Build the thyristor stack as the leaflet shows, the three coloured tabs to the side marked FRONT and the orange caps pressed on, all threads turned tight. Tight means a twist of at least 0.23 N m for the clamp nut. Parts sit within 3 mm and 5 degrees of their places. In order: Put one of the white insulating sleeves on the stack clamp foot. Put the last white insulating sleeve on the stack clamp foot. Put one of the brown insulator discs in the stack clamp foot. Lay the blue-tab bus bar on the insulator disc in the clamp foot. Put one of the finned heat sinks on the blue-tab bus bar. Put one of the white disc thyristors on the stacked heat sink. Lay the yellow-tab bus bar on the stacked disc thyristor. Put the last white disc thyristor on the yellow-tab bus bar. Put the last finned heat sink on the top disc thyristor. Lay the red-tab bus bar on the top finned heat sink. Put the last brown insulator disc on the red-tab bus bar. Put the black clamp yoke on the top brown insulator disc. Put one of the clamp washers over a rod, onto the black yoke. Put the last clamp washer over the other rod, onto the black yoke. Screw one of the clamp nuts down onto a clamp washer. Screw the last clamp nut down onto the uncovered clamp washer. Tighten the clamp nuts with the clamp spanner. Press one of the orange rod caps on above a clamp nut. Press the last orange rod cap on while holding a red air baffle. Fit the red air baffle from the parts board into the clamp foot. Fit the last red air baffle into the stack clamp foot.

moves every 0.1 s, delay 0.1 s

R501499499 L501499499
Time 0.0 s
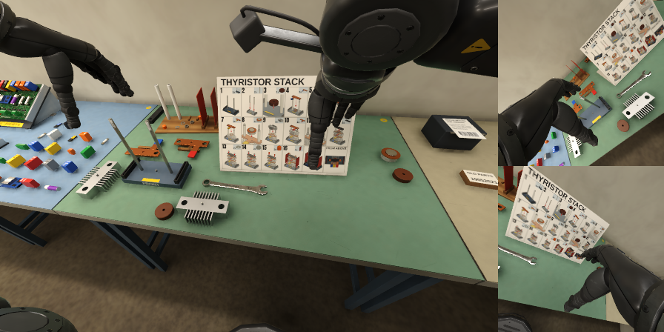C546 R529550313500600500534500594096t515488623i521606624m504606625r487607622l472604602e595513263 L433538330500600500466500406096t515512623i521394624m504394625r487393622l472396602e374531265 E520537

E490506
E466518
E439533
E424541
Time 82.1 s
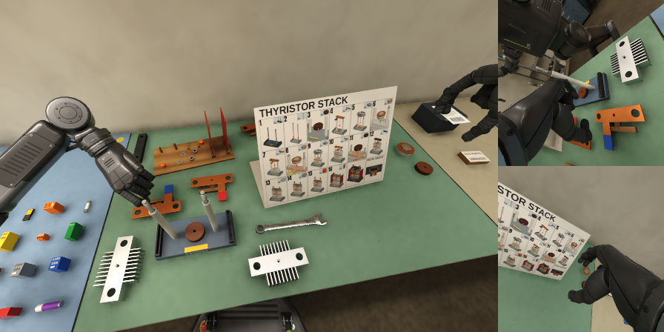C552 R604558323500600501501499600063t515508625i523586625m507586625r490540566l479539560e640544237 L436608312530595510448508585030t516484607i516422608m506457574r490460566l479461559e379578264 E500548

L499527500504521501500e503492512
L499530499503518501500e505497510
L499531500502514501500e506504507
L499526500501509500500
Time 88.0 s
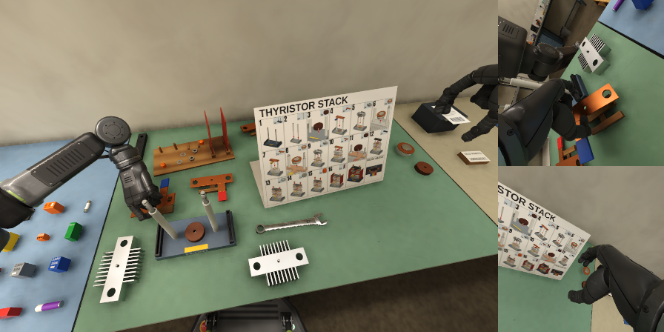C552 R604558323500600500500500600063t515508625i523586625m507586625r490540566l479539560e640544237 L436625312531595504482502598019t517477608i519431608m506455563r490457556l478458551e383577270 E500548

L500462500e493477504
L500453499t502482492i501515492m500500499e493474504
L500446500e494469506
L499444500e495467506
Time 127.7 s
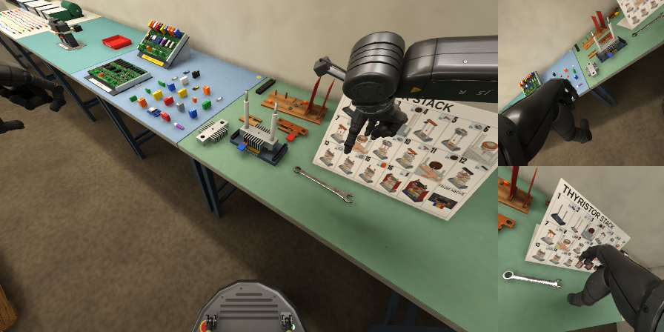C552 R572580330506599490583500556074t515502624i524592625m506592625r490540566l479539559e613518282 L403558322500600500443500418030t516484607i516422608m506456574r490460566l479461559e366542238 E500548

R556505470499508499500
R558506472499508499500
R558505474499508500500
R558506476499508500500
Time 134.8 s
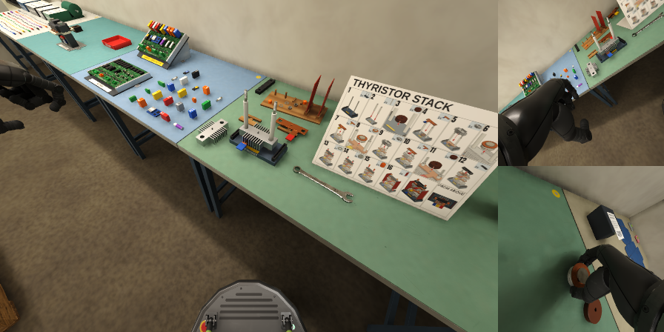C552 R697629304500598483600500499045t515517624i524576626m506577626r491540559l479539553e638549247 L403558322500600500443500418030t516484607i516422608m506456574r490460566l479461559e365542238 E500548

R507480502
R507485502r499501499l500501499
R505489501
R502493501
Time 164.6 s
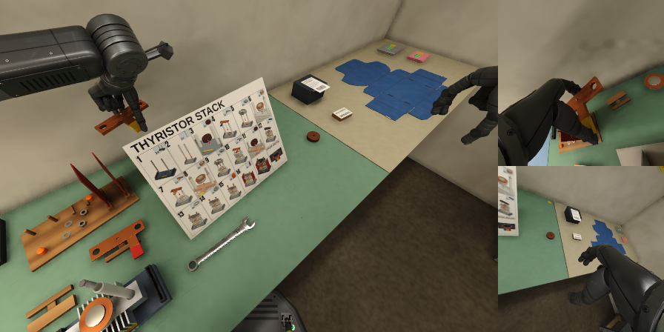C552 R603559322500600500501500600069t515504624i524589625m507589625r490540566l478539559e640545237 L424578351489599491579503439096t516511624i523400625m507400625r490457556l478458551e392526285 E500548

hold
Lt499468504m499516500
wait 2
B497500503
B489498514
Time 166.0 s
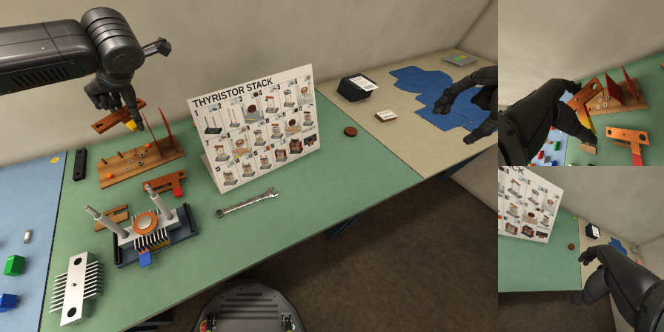C552 R603558322500600500500500600069t515504624i524589625m507589625r490540566l478539559e640545237 L424577350489599491579503439096t514511623i524400625m507400626r490457556l478458551e392526285 E500548

B450489563
B458492554
B468494541
Lt501468504i499517502 B480496526
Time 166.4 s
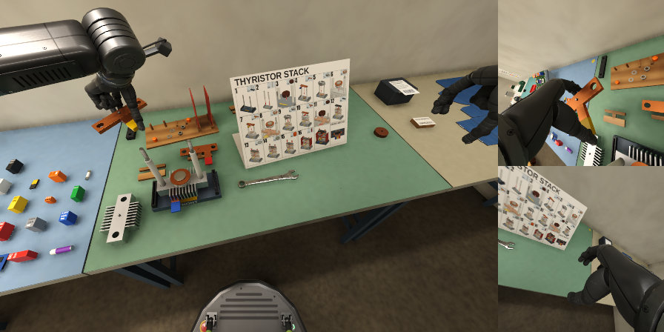C552 R603558323500600501501499600069t515504624i524589625m507589625r490540566l478539559e640545238 L424577351489599491579503439096t514511623i524400625m507400626r490457556l478458551e392526286 E500548

B492498511
hold
hold
Lt502468504
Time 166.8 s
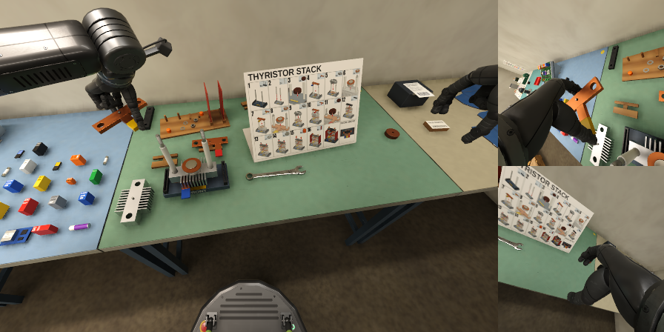C552 R603559323500600500501500600069t515504624i524589625m507589625r490540566l478539559e640545238 L424577351489599491579503439096t514511623i524400625m507400626r490457556l478458551e392526286 E500548

hold
hold
hold
hold
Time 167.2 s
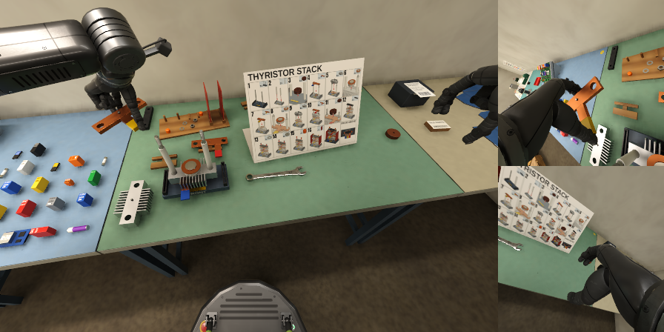C552 R603559322500600500500500600069t515504624i524589625m507589625r490540566l478539559e640545237 L424577351489599491579503439096t515511623i524400625m507400626r490457556l478458551e392526285 E500548

hold
hold
hold
hold
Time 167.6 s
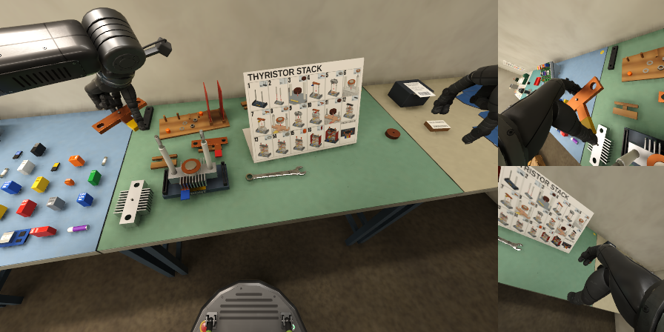C552 R603559322500600500501500600069t515504624i524589625m507589625r490540566l478539559e640545237 L424577351489599491579503439096t515511623i524400625m507400626r490457556l478458551e392526285 E500548

L502488498500501500500
L505480496500503500500
L515477491500509501500
L525483485500514502500
L532490482499518502500
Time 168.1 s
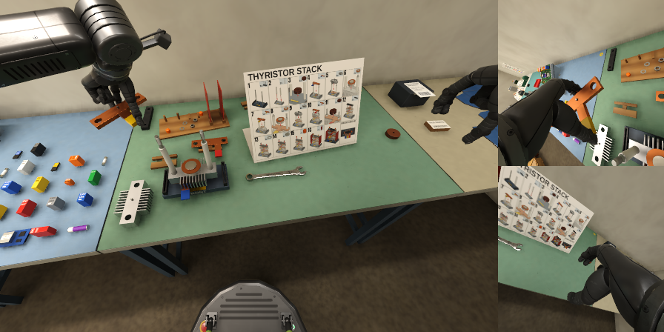C552 R603559322500600500501500600069t515504624i524589625m507589625r490540566l478539559e640544237 L428572349488599491575503434096t515511624i524400625m507400626r490457556l478458551e392524284 E500548

L534494482499519502500
L535497481499520502500e505494502
L535498481499519501500e506492502
L535498481499519501500e507492503
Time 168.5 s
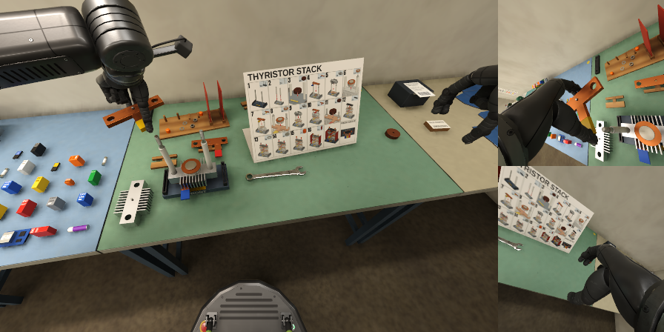C552 R603559322500600500500500600069t515504624i524589625m507589625r490540566l478539559e640545237 L439570343484598493559504419096t515511624i524400625m507400626r490457556l478458551e393522285 E500548

L534498481499519501500e508494504
L534497482499520502500e509494505
L533499482499519502500
L529502484499517501500
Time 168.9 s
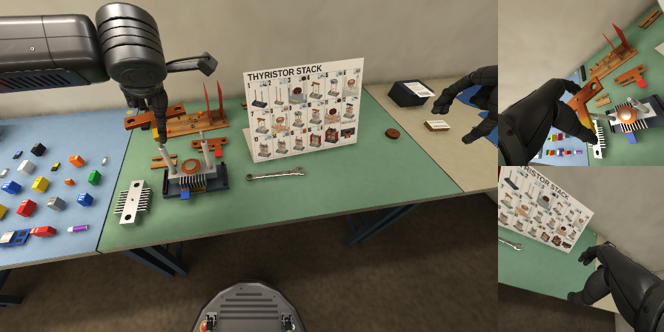C552 R603559322500600500501500600069t515504624i524589625m507589625r490540566l478539559e640544237 L454570336480598497533504406096t515511624i524400625m507400626r490457556l478458551e397519287 E500548

L522507487499513501500
L512509492499508500500
L505508496
L500505499
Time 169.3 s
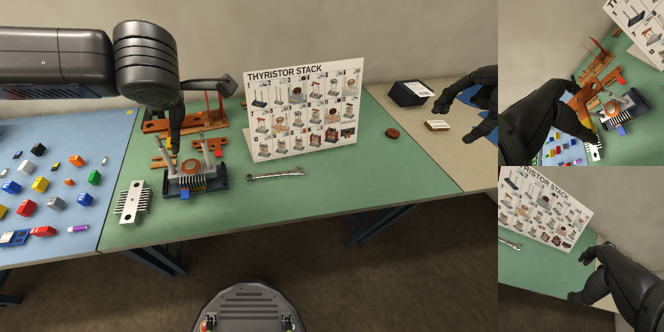C552 R603559322500600500501500600069t515504624i524589625m507589625r490540566l478539559e639545237 L462573332479598499518503402096t515511624i524400625m507400626r490457556l478458551e399520289 E500548

hold
Lt500469504i498518502
hold
hold
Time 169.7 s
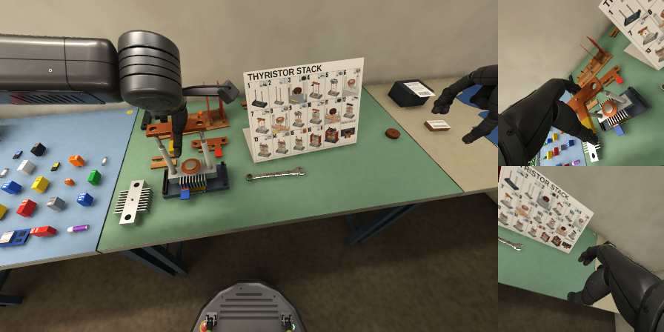C552 R603559322500600500500500600069t515504624i524589625m507589625r490540566l478539559e640545237 L462575332479598498518502402096t515511624i524400625m507400626r490457556l478458551e399521289 E500548

hold
hold
L499506498501500501500
L499514498501500502500
L500523498
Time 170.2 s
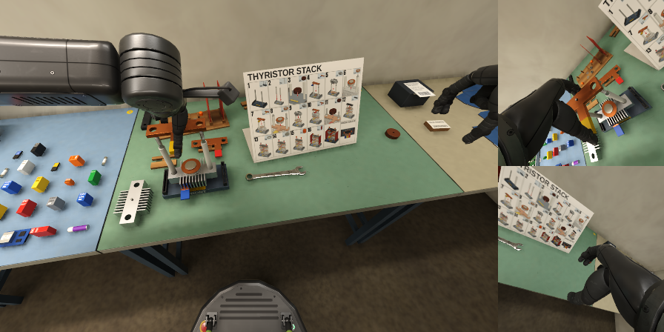C552 R603559322500600500501500600069t515504624i524589625m507589625r490540566l478539559e640545237 L462576332478598499518503402096t515511623i523400625m507400626r490457556l478458551e399521290 E500548

L500524499500500501500e503509506
L499522499e503509505
L499516499e501505503
L499511499
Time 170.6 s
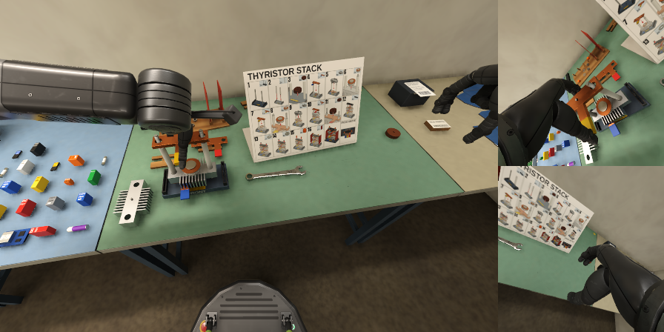C552 R603558322500600500501500600069t515504624i524589625m507589625r490540566l478539559e640544237 L462586331477597498518503402096t515511623i523400625m507400626r490457556l478458551e400525292 E500548

L499508499t499470504i500518502
L499507499
L499506499
hold
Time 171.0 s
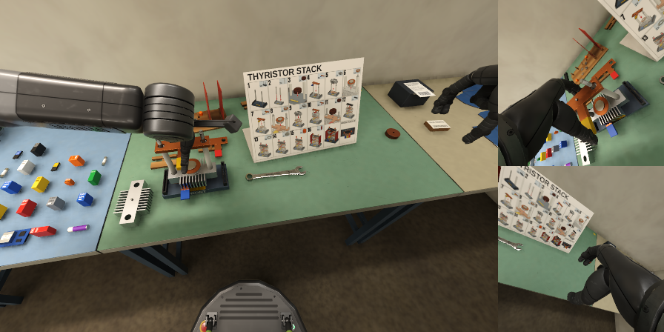C552 R603559322500600500500500600069t515504624i524589625m507589625r490540566l478539559e640545237 L462590331477597498518503402096t515511623i524400625m507400626r490457556l478458551e400527293 E500548

L500500499
hold
hold
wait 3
L499505499
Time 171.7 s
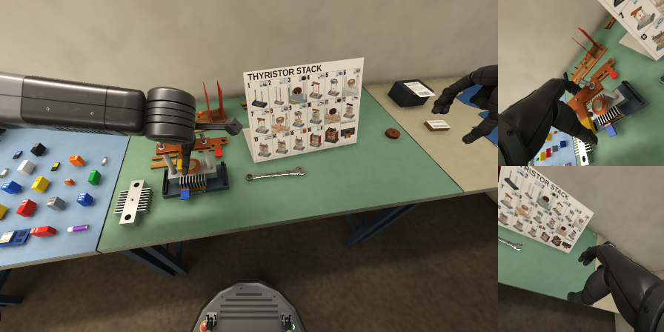C552 R603559322500600500501500600069t515504624i524589625m507589625r490540566l478539559e640544237 L462591331477597499518503402096t515511623i524400625m507400626r490457556l478458551e401528293 E500548

L498512499
L498520499
L499521500501500500500
L499524499
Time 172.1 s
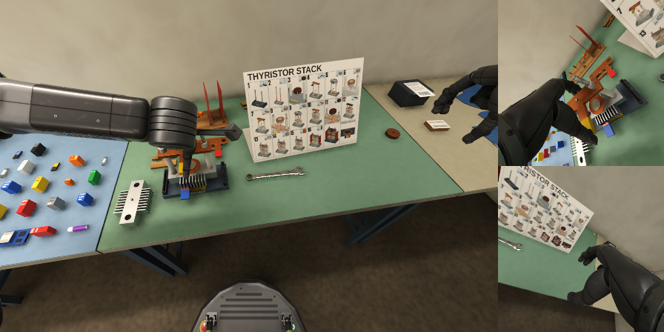C552 R603559322500600500501500600069t515504624i524589625m507589625r490540566l478539559e640545237 L462595331477597499518503402096t515511623i524400625m507400626r490457556l478458551e401530294 E500548

L499525499e504511505
L499522499
L499516500
L499511499
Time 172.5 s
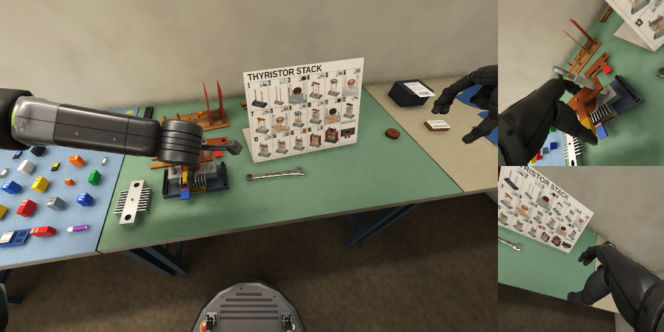C552 R603559322500600500501500600069t515504624i524589625m507589625r490540566l478539559e640545237 L461606332477597499518503402096t515511623i524400625m507400626r490457556l478458551e402536296 E500548

L499508499
hold
hold
hold
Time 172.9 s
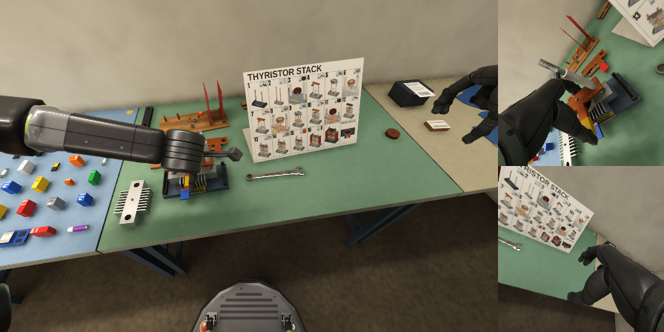C552 R603559322500600500501500600069t515504624i524589625m507589625r490540566l478539559e640545237 L461610332477597499518503402096t515511623i524400625m507400626r490457556l478458551e402538296 E500548

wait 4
L499499499t500485503i499509501m500508500
Lt500501500i500501500m500501500
Li500499500m500499500
Li500498500m500498500
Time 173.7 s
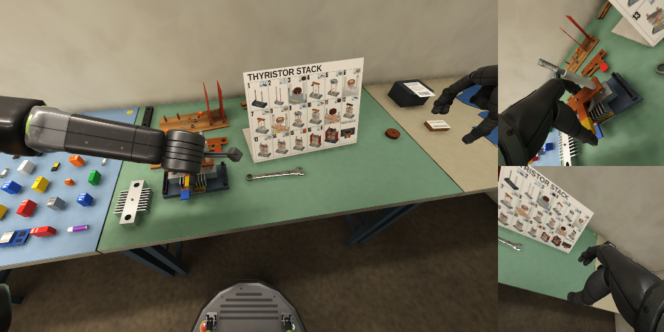C552 R603559322500600500501500600069t515504624i524589625m507589625r490540566l478539559e640545237 L461610332477597499518503402096t515514623i524400625m507400626r490457556l478458551e402538296 E500548

Li500499501m500497500
Li500499501
Lt500498501i500499500
hold
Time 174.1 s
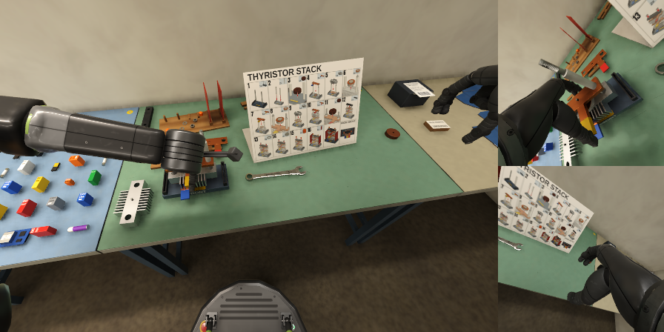C552 R603559323500600500501500600069t515504624i524589625m507589625r490540566l478539559e639545237 L461609332477597499518504402096t515513623i524397625m507397626r490457556l478458551e402538297 E500548

Lt500497501
hold
L499496499t500496501i500498499
L499488499t500496501
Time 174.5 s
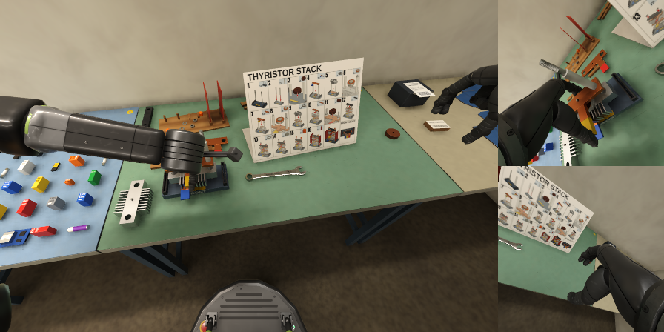C552 R603559323500600500501500600069t515504624i524589625m507589625r490540566l478539559e639545237 L461609332477597499518504402096t515514623i524398625m507397626r490457556l478458551e402538297 E500548

L498477500t500496501
L498466500t500497501i500497498
Re500500500 L498458499t500501500i500494498m500497500r500501502l500501502e495476491
L499450499m499497500r500503503l501502503e496472490
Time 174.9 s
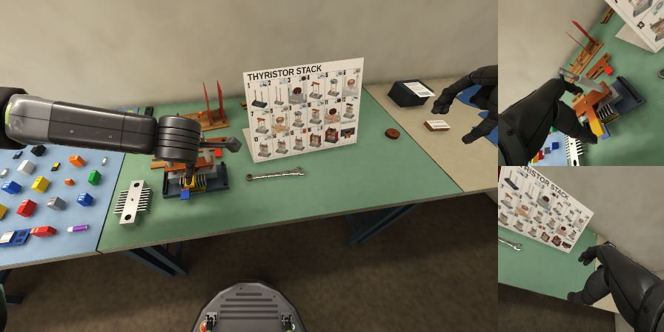C552 R603559322500600500500500600069t515504624i524589625m507589625r490540566l478539559e640545237 L461600332477597499518504402096t515510624i524400626m507397626r490457556l478458551e401534295 E500548

L499448499t500502499r500502506l501503504e496472489
L499451499r500501504l501501505e498476490
L499459499r500500503e498480491
L498468500t500501500r500500502l500500503
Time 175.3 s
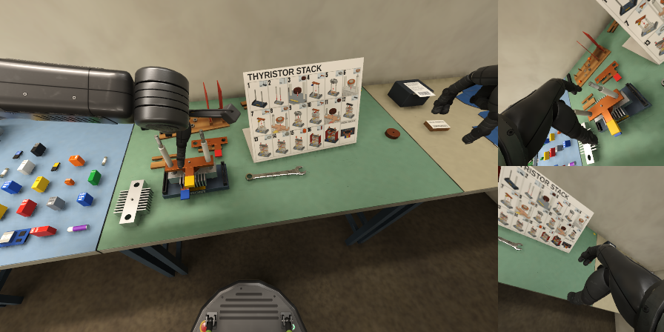C552 R603559322500600500501500600069t515504624i524589625m507589625r490540566l478539559e639545237 L461582331477597499518504402096t515511623i524396625m506394626r490460562l479461556e399524291 E500548

L498477500r500500502
L498484500r500500502l500500502
L499490499r500500502
Lr500500502
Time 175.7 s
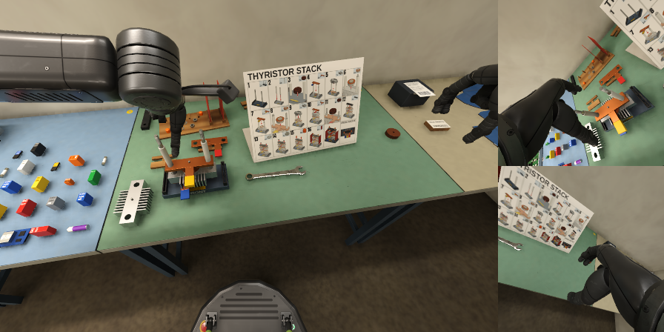C552 R603558322500600500500500600069t515504624i524589625m507589625r490540566l478539559e640544237 L461573331477597499518503402096t515512623i524396625m506394626r490460565l478461559e399519289 E500548

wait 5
L499500500
hold
hold
hold
L498491499i500499499
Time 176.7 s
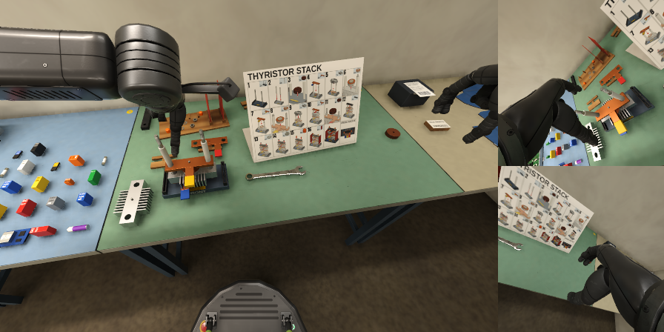C552 R603558322500600500501500600069t515504624i524589625m507589625r490540566l478539559e639544237 L461573331477597499518503402096t515512623i524396625m506394626r490460566l478461560e399519289 E500548

L498481499
L498470500
L499466500
L499468499e501485493
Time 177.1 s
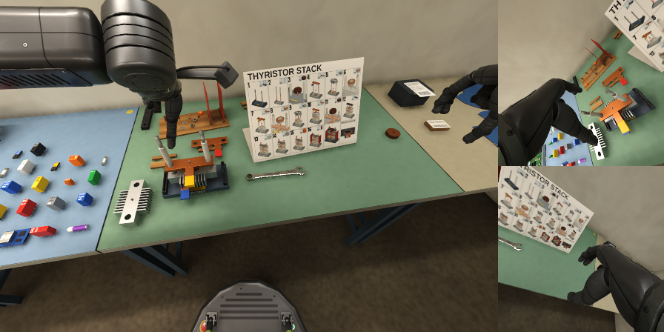C552 R603558322500600500501500600069t515504624i524589625m507589625r490540566l478539559e640544237 L461565332477597499518504402096t515512623i523399626m506394626r490460566l478461560e399517288 E500548

L499474499e502487494
L499482499
L499487500
L499493500
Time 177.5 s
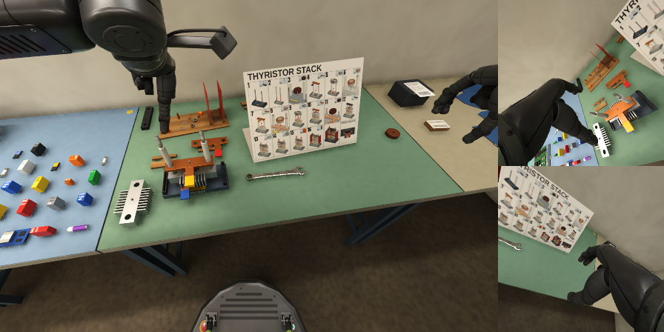C552 R603559322500600500501500600069t515504624i524589625m507589625r490540566l478539559e639544237 L461556331477597499518503402096t515512623i523399626m506394626r490460566l478461560e400512286 E500548

hold
hold
B501500499
B506499493
B516498481
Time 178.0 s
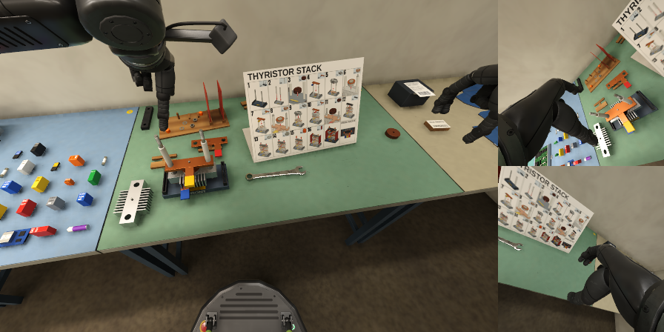C552 R603558322500600500500500600069t515504624i524589625m507589625r490540566l478539559e640544237 L461555331477597499518504402096t515512623i523399626m506394626r490460566l478461560e400512285 E500548

B529496467
B541494453
B549492443
B556490435
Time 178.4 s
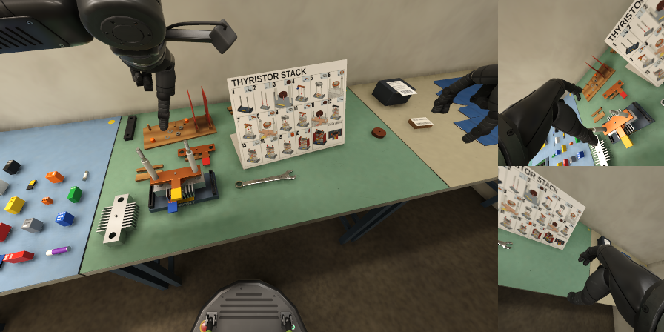C552 R603558323500600501501499600069t515504624i524589625m507589625r490540566l478539559e641545239 L461555332477597500518504402096t515512623i523399626m506394626r490460566l478461560e402512292 E500548

B561489429
B563489427
B561489428
B557490433
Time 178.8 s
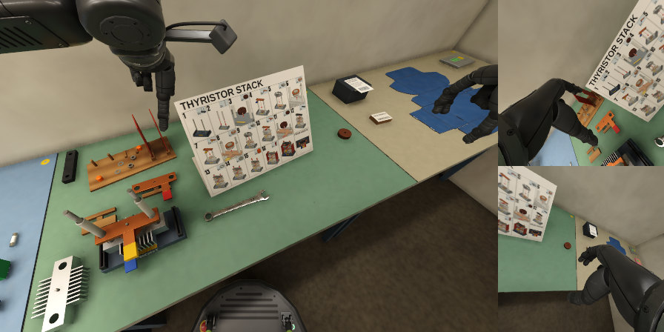C552 R603558322500600500501500600069t515504624i524589625m507589625r490540566l478539559e640545237 L461555332477597499518504402096t515512623i523399626m506394626r490460566l478461560e400512286 E500548

B552491438
B544493449
B534495461
B523497474
